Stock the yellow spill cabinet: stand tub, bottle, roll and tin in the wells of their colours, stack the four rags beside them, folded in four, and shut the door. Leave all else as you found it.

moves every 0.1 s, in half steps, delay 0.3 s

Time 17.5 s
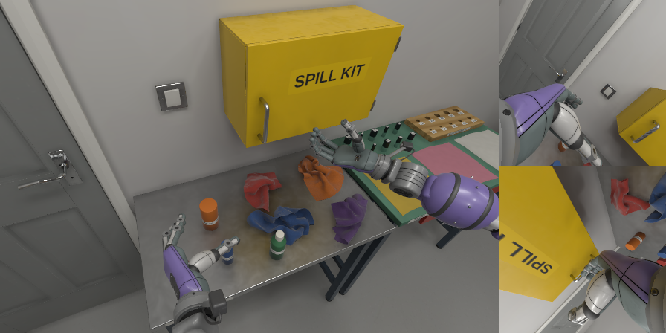C544 R552596384439425526436566538070t515505624i521590626m504590625r488590622e656623318 L481614320537526589592500462096t515512623i521394624m504394625r487393622e461615199

R506486506444482542500
R507486507445480544500
R507490507444480545500
R508488509446480546500
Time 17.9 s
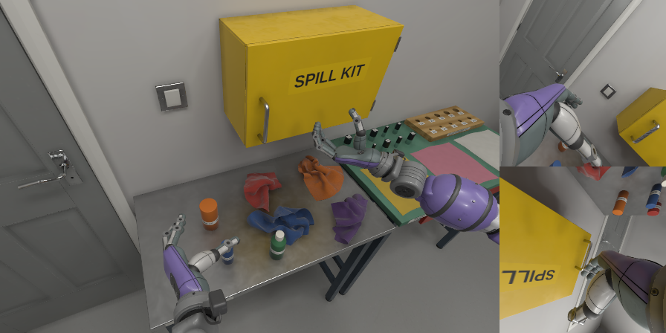C544 R554592386458425550414551505070t515505624i521590626m504590625r488590622e655625317 L481614320537526589592500462096t515512623i521394624m504394625r487393622e461615199

R507492507444478545500
R507492507446478546500
R504496507445478544500e496510501
R502498506445478544500e494510502
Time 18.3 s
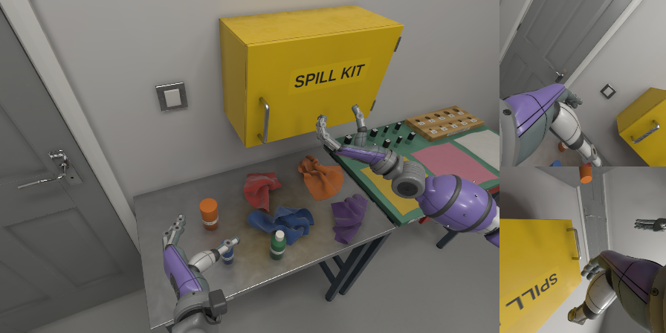C544 R556590389472437573404518478070t515505624i521590626m504590625r488590622e654627317 L481614320537526589592500462096t515512623i521394624m504394625r487393622e461615199

R499498506445476544500
R497502502447476543500
R494506502447476543500
R491506501447474543500
